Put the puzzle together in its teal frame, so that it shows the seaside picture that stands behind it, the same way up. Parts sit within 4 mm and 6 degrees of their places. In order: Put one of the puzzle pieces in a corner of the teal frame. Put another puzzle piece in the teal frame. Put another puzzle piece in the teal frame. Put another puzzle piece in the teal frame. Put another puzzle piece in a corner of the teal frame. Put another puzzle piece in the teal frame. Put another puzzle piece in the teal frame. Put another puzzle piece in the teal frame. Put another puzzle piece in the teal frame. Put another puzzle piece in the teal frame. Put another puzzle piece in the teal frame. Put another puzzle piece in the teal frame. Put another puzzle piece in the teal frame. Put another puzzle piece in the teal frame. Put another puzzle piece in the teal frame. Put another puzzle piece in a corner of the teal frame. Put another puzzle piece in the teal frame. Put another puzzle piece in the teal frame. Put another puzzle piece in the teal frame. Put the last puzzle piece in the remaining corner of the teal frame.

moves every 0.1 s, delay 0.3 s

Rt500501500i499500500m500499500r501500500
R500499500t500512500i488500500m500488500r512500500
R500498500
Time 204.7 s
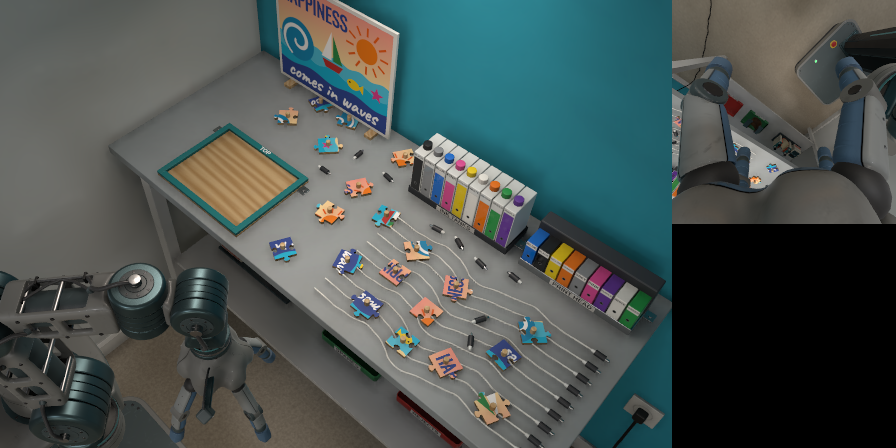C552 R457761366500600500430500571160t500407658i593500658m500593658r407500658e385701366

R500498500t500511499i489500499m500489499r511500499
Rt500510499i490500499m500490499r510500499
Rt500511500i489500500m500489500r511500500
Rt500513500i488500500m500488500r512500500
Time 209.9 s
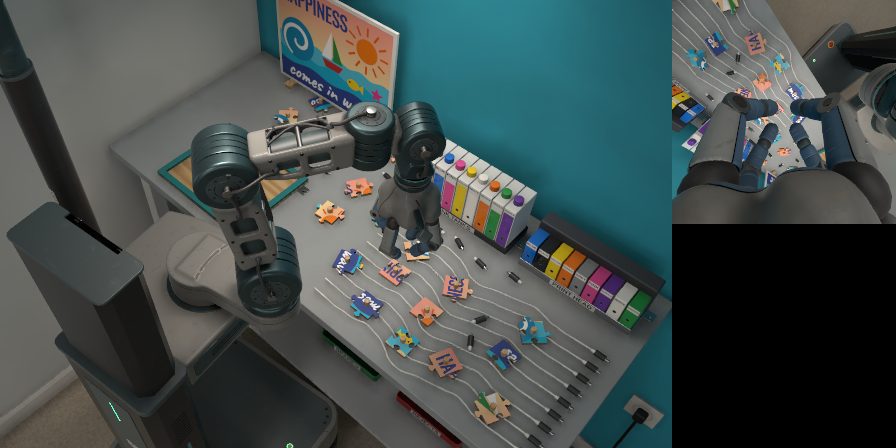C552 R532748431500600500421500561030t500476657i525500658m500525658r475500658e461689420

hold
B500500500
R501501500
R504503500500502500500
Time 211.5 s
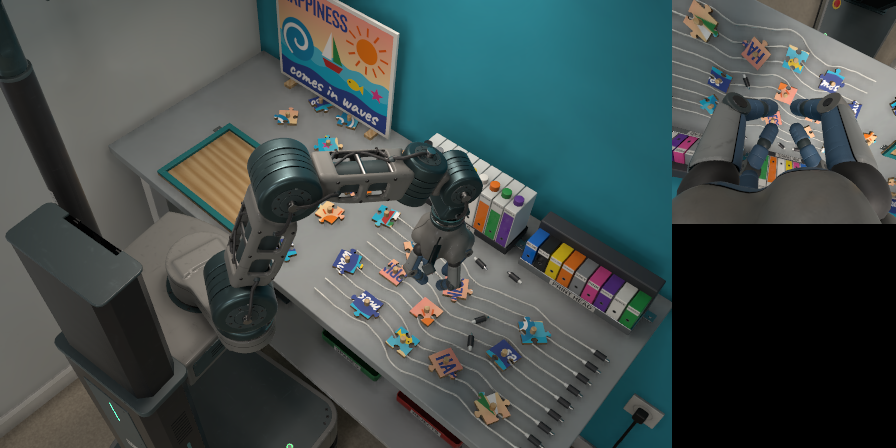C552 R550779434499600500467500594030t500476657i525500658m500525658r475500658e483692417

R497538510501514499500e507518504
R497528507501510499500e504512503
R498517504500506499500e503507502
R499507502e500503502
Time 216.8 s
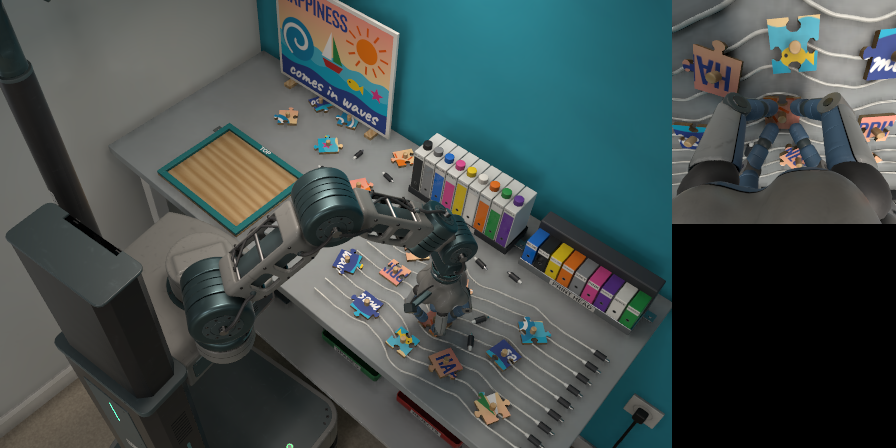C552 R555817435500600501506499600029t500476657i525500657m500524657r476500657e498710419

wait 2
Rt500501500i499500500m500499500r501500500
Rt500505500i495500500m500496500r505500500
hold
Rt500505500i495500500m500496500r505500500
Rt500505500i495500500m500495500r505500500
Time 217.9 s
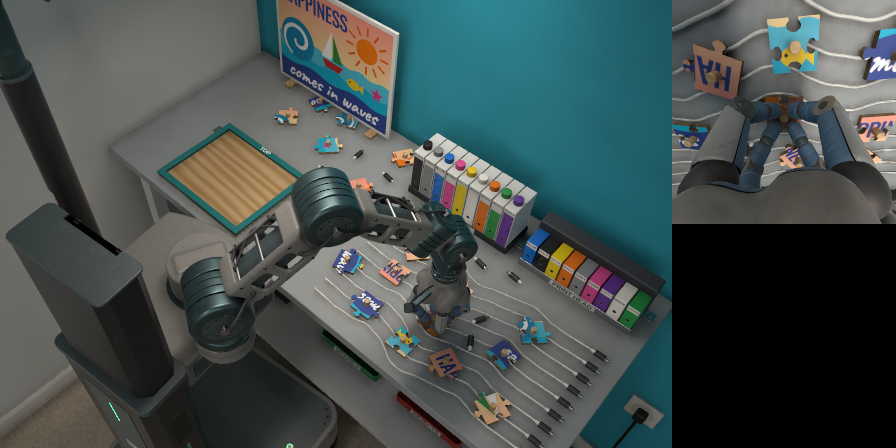C552 R555817435500600501506499600017t500483657i518500657m500519657r482500658e498710419

Rt500500499i500500499m500495500r505500500
Rt500503498i495500497m500496498r504500498
Rt500507496i489500494m500491494r509500494
Rt500510495i485500492m500487492r512500492
Rt500507496i488500494m500490494r510500494
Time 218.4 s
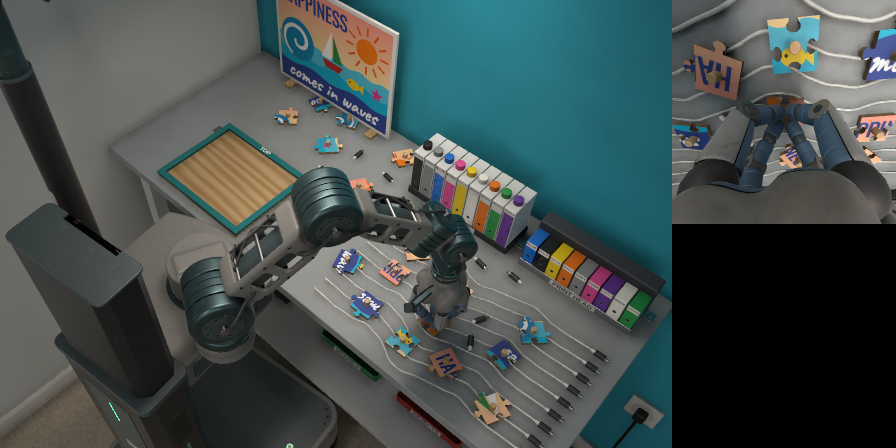C552 R555817435500600501506499600009t500486658i515500658m500514658r487500658e498710419

Rt500506497
hold
Rt500507497m500490495
hold
R500498500i488500494m500489495r510500495
R500493500m500489494r511500494
R499487501500501500500i487500494m500488494
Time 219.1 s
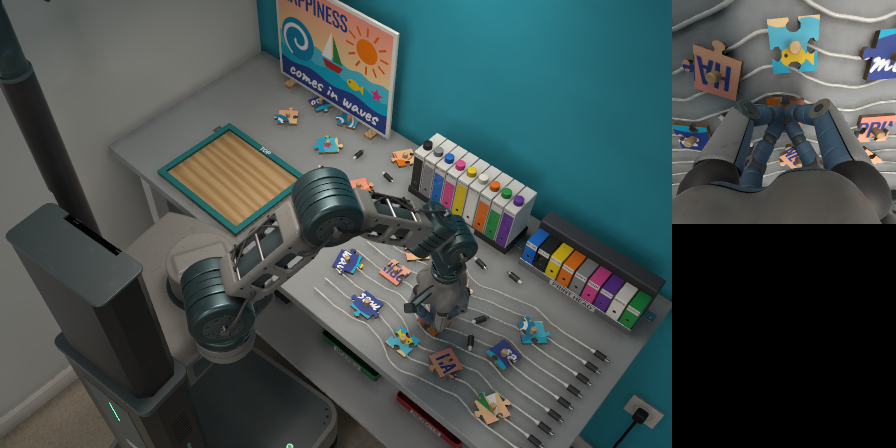C552 R555817435500600501506499600007t500488657i514500657m500514657r488500657e498710419

R495481505500503500500t500508496i487500493
R489478512500505500500
R480481523500509500500i486500493m501487493r512500493
R472487534499514500500
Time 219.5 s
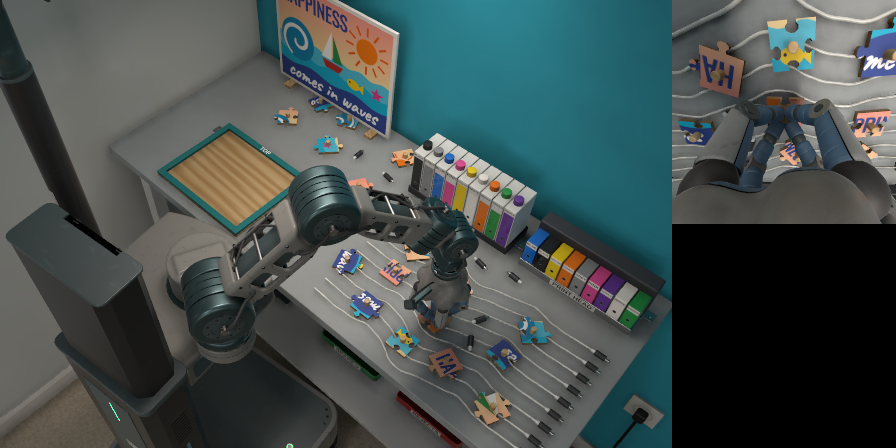C552 R554813435500600501507499600007t500488657i514500657m500514657r488500657e497709418

R464494544499519500500t500509495i485500492m501486492r513500492
R458498551500521501500m501486492r514500492e479492517
R454500554501523501500m501486492e481497519
R453500554500524501500m501486492r513500493e482497520
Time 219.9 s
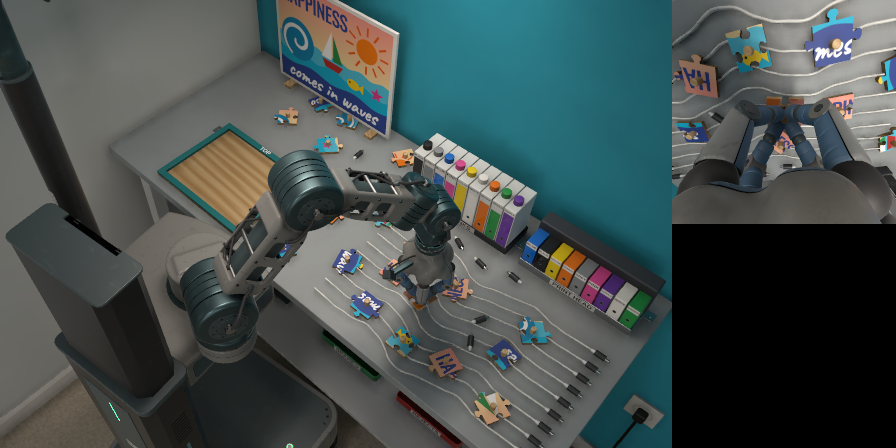C552 R545806446501600500523500597007t500488657i514500657m500514657r488500657e490703421

R454500555500523500500
R454500555501523500500
R454500555501524501500
R454500555501524501500
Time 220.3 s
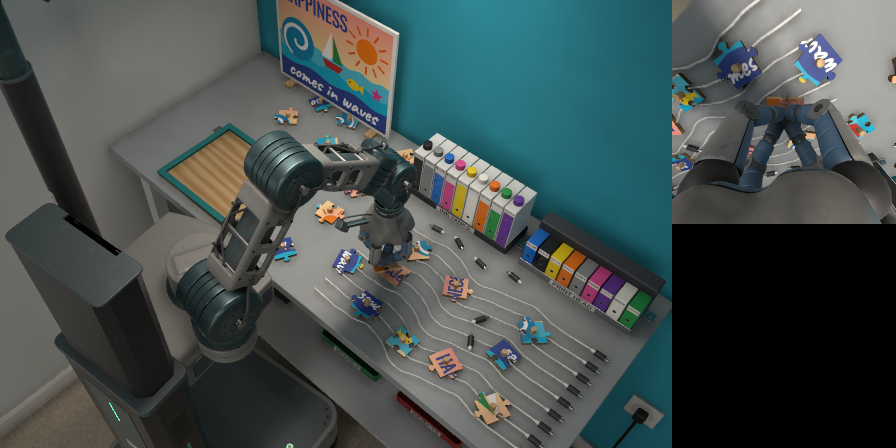C552 R526806469500600500553500585006t500488657i514500657m500513657r488500657e482700429

R454500555500523501500
R454500555500523501500e498502532
R454499555501524500500e500501536
R455500555501524500500
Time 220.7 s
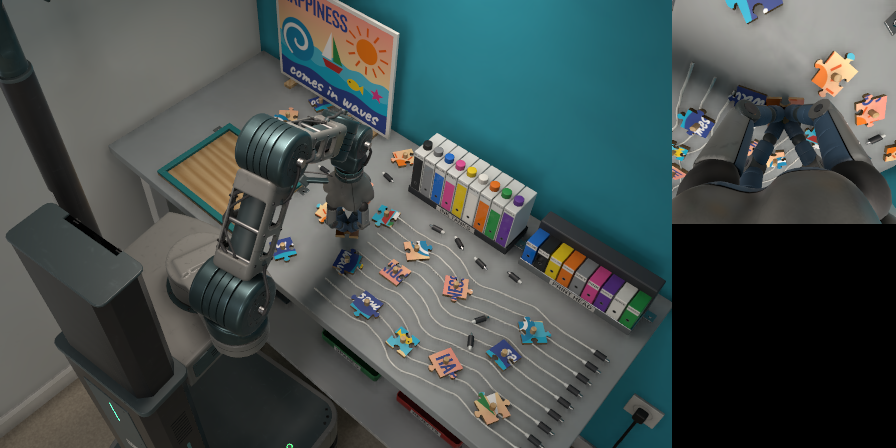C552 R508806493501600500578499562006t500488657i514500657m500513657r488500657e477700440

R454500554501524501500
R456500552501523501500
R462500546500520500500e494509537
R469500537500516500500
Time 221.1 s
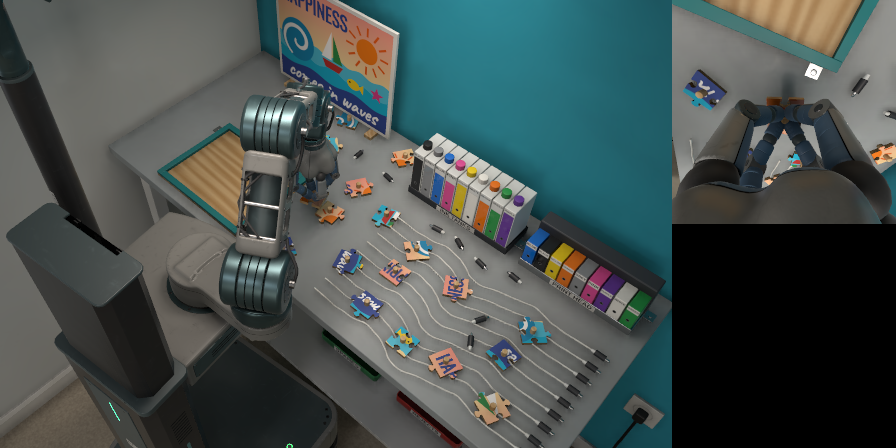C552 R489806516501600500595500532006t500488657i514500657m500513657r488500657e477701454

R479503526501511500500i484500491m501486492
R487507514501506500500m501486492
R495509506501503500500m501486492
R499509502m501486492
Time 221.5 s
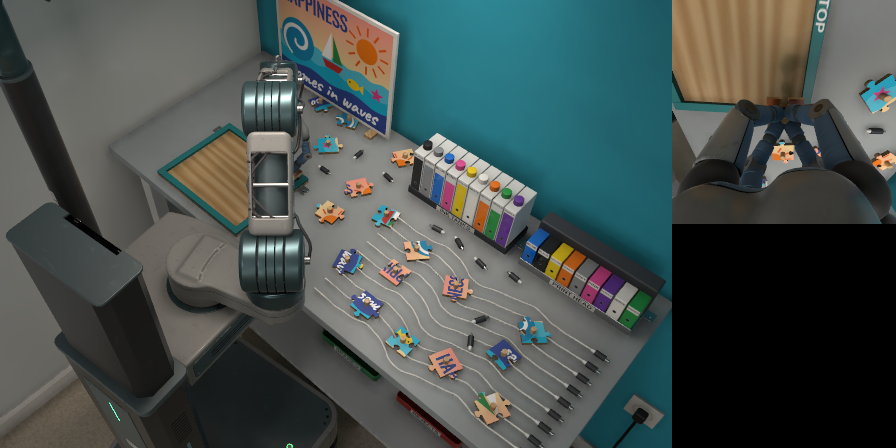C552 R474806534500600499600500506006t500488657i514500657m500513657r488500657e474705470

R500508500m501486492
R500506500m501486492
R500504500m501486492
Rm501485492
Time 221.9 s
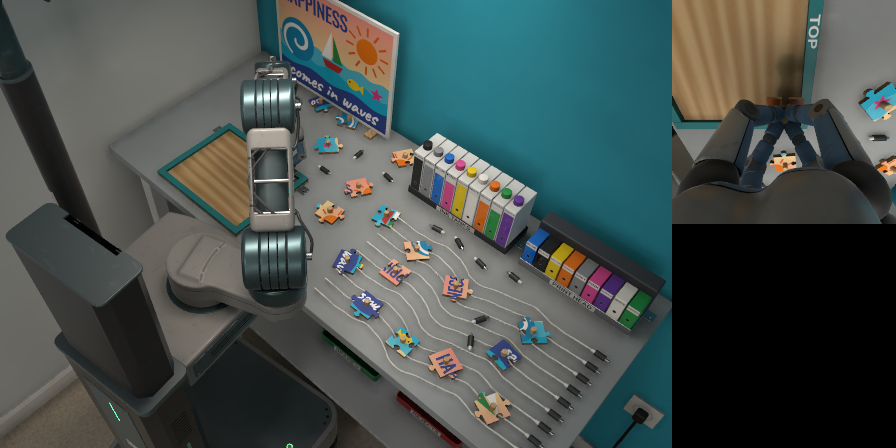C552 R472810537501600500600499502006t500488657i514500657m500513657r488500657e473708474

Rm501485492
R500500500m502485492
Rm502485492
Rm502485492
Rm502485492
R501501499500499500500m502485492
R501503499500498500500m502485492
R501505499500497500500m502485492
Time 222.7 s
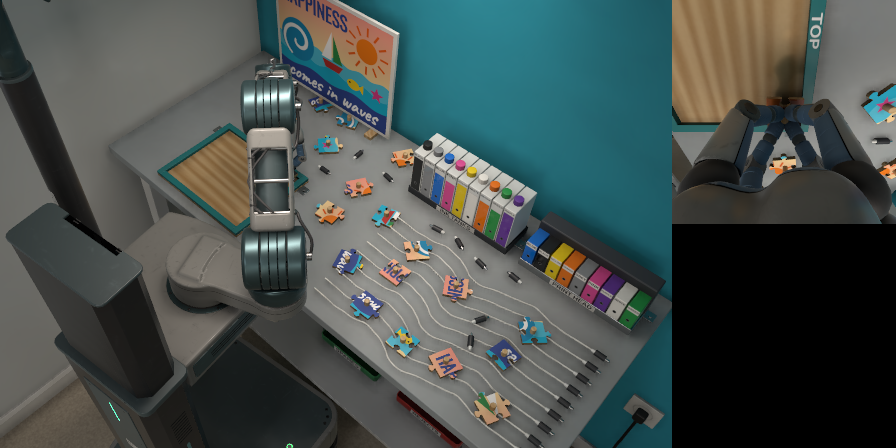C552 R472811537500600500600500502006t500488657i514500657m500513657r488500657e473708475

R500506499m502485492
R500506499t500508496m502485492
R500506500m502485492
R500506500m502485492
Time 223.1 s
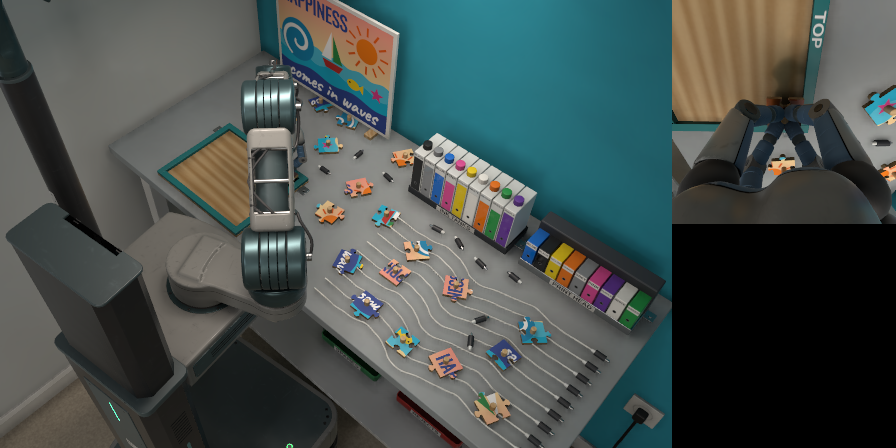C552 R472812536500600500600500505006t500488657i514500657m500513657r488500657e473709475

Rm502485492
Rm502485492
Rm502485492
Rm502485492
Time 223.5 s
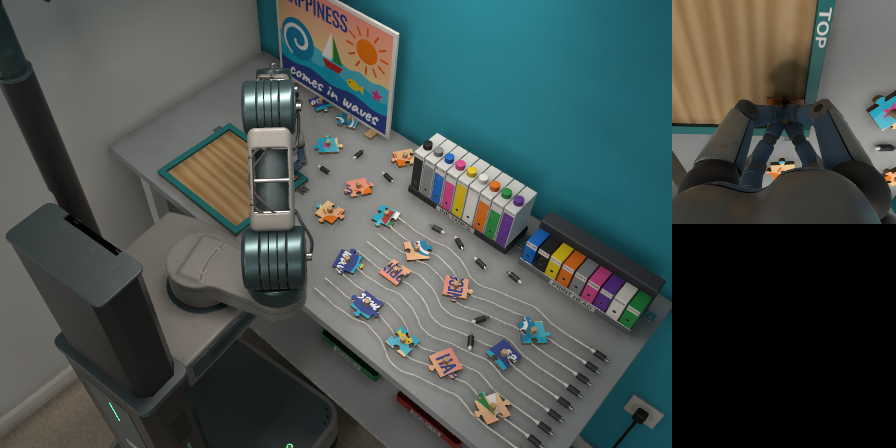C552 R472815536500600500600500505006t500488657i514500657m500513657r488500657e473710476

Ri485499492m502486492r512499494
Rt500504498i493500496m501493496r506500497
Rt500499500i501500500m500501500r499500500
Rt500498500i502500500m500502500r498500500
Rt500497500i503500500m500503500r497500500
hold
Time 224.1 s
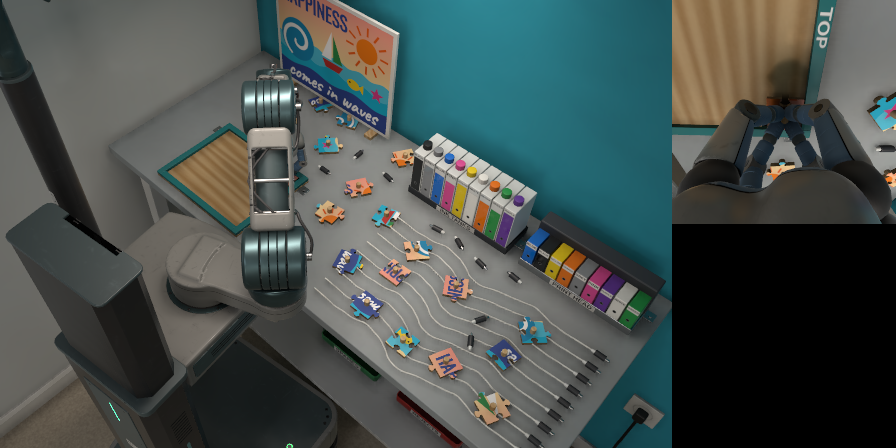C552 R472815536500600500600500505008t500487657i515500657m500514657r487500657e473710476

hold
Rt500498500r498500500
Rr498500500
R500496500t500496500i503500500m500503500r495500500
R500491500
R504487500500498500500
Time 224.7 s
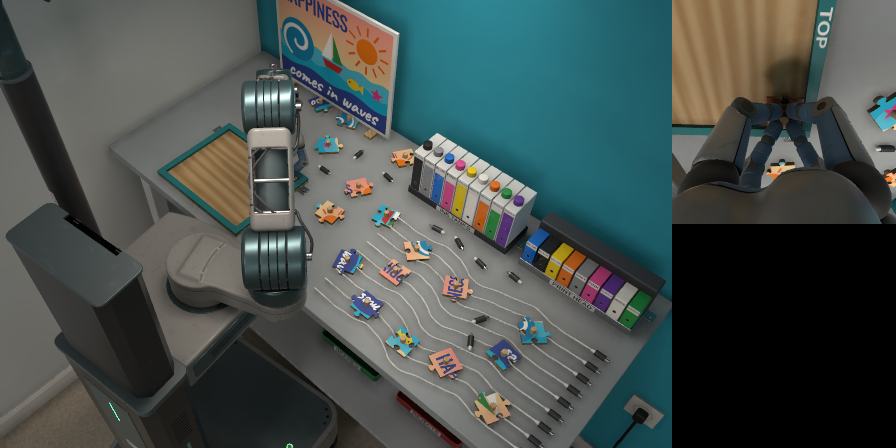C552 R472815536500600500600500505015t500484657i517500657m500517657r484500657e473710476

R509486499500495500500
R518486498500489500500
R529487496500483500500
R541491495500475500500
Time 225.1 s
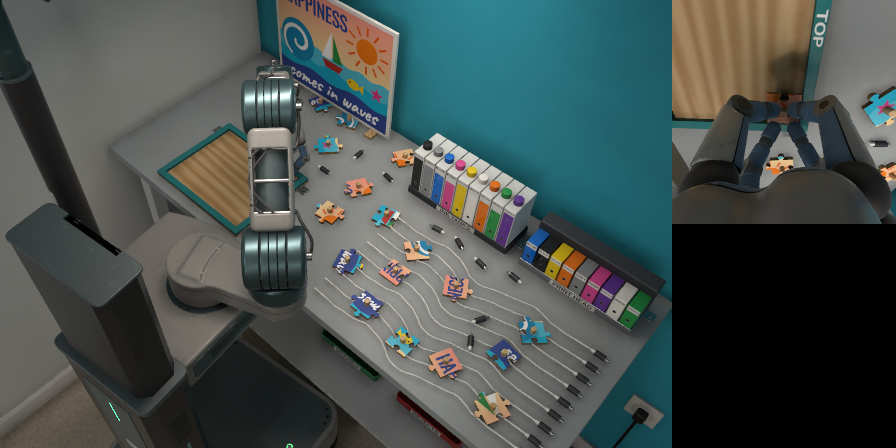C552 R473811536500600500600500508021t500480657i520500657m500520657r480500657e473708475

R552496494499468500500e520502494
R558500493499464500500e523506497
R559500493500463500500e524505496
R554500494500466500500e523505499
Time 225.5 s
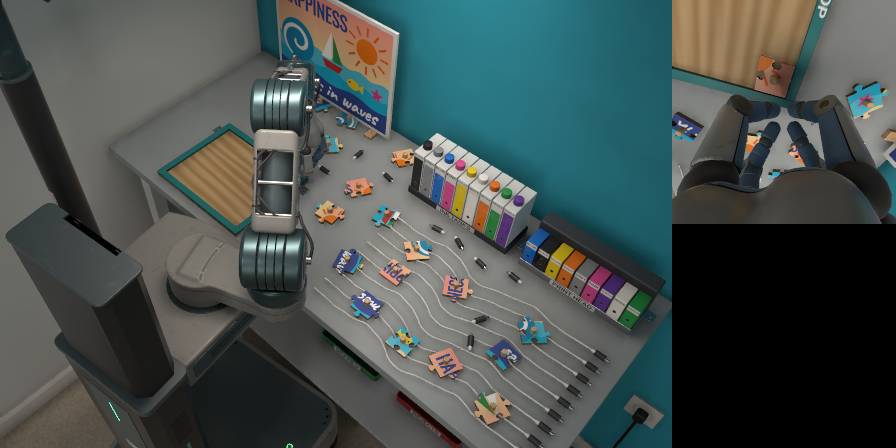C552 R486807534500600501593500536021t500480657i520500657m500520657r480500657e478706472

R545500495500472499500e518506499
R532503497500479499500e513506501
R520506498500486499500
R511507499500493500500
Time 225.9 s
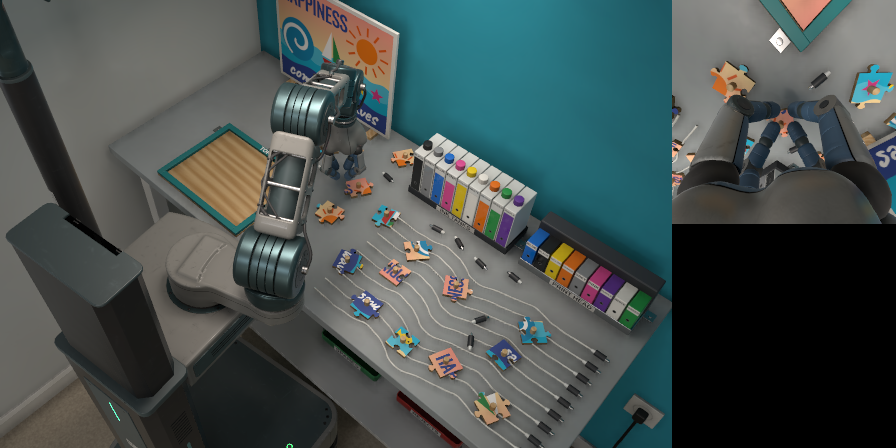C552 R510807531499600500565500576021t500480657i520500657m500520657r479500657e488708470

hold
hold
hold
hold
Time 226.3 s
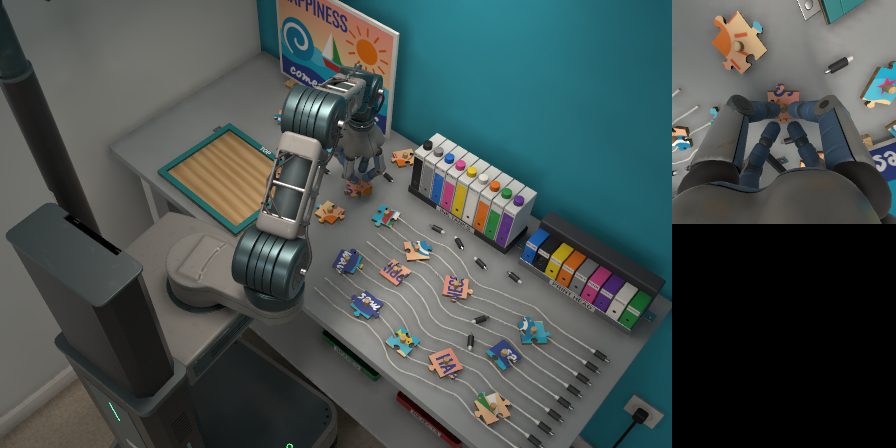C552 R518809530499600500550500586021t500480657i520500657m500520657r479500657e493711471

R500507500
R500514500i499500500
R500517500t500503499i494500498m500495498r505500498
R500515500t500501500i498500500m500499500r502500500
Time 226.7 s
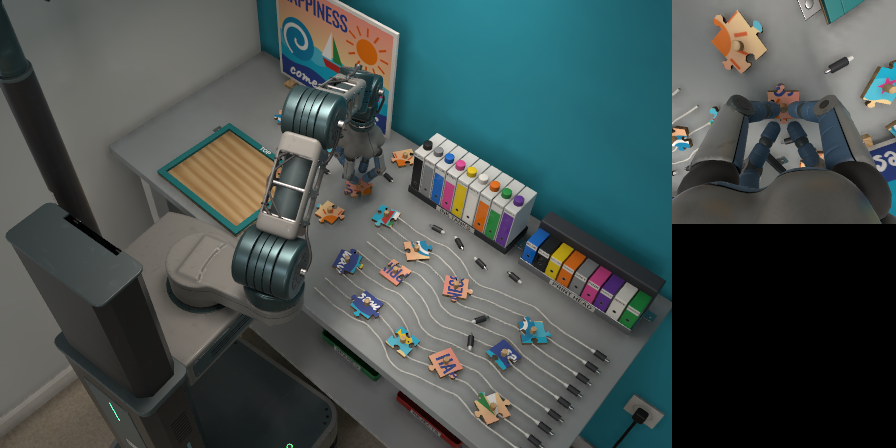C552 R518809530500600500550500586021t500480657i520500657m500520657r479500657e493711471

R500511500t500502499i496500498m500496498r504500498
R500507500t500503501i497500501m500498501r502500501
Rr503500501
Rt500503501m500498501
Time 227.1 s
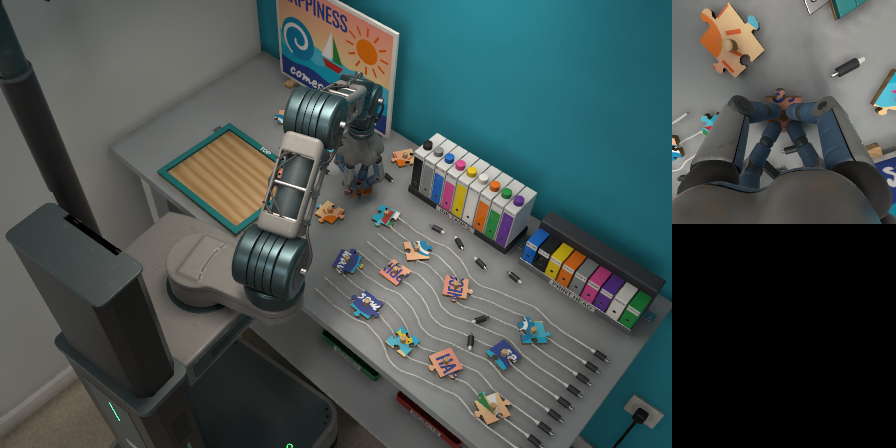C552 R518816530500600500550500586017t500482657i517500657m500518656r482500656e494713473

Rt500505500i496500500m500497501r503500501
Rt500505500i495500500m500496500r504500500
Rt500505500i497500500m500495500r503500500
Rt500503498i495500497m500495497r506500497
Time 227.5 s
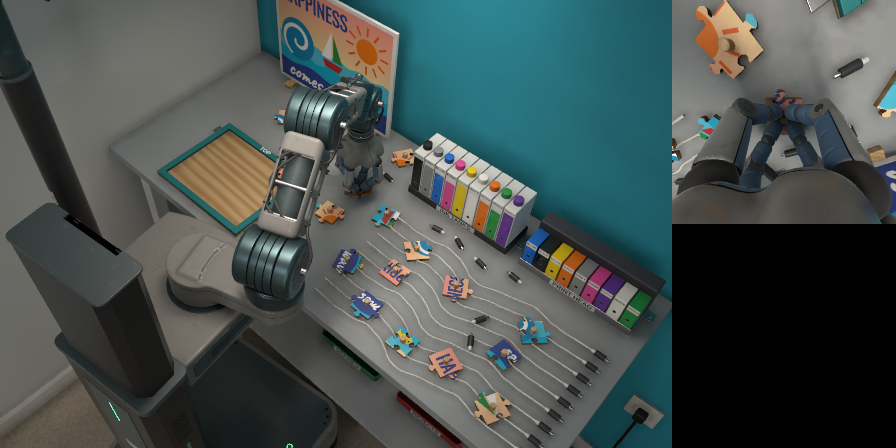C552 R518817530500600500550500586012t500485658i514500658m500516657r484500657e494714474

Rt500506495i489500493m500489493r511500493
Rt500510493i484500490m500485490r516500490
Rm500486492r515500492
Rt500509495i486500492
hold
